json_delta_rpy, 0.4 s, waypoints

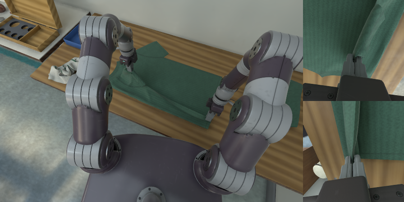R 332 -250 58, -32 8 -94, 91 -24 -33, 6. L 547 208 121, -1 0 -100, -97 26 1, 6. Base. Head 8 62. Camera 8 9 785, 46 7 -88, 14 -99 0

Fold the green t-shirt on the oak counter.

{"right": {"position": {"x": 9.9, "y": -2.1, "z": -14.3}, "rotation": {"roll": 1.7, "pitch": 5.7, "yaw": 0.1}, "grip": 0.08}, "left": {"position": {"x": 27.0, "y": -7.6, "z": -44.0}, "rotation": {"roll": 0.5, "pitch": 0.9, "yaw": 0.0}, "grip": 0.08}}
